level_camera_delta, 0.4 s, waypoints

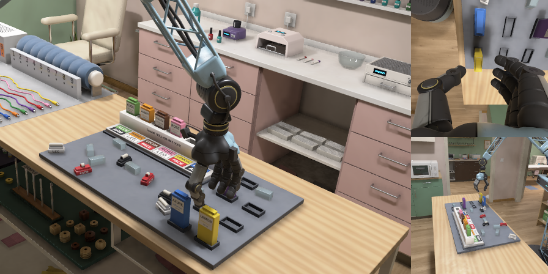R 67 678 1057, 2 100 3, 66 -3 75, 59, tips 0 -42 176, 30 40 178, 0 40 178, -30 40 178. Camera 1692, 3 44 90, 100 -8 0

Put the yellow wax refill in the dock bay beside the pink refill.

R501508499500500500501t500500500i500500500m500501500r500499500
